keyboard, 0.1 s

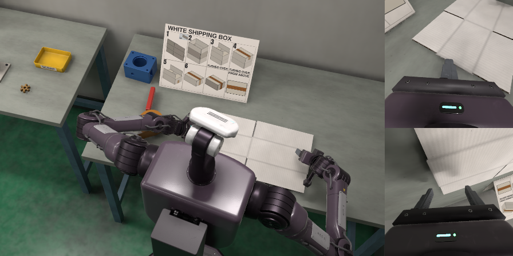R 520 1575 896, -1 74 67, -93 -26 27, 80. L 107 1624 1024, 80 57 16, 20 0 -98, 0. Base. Camera 1639, 2 84 55, 100 -3 0

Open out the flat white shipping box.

R> a3 f9
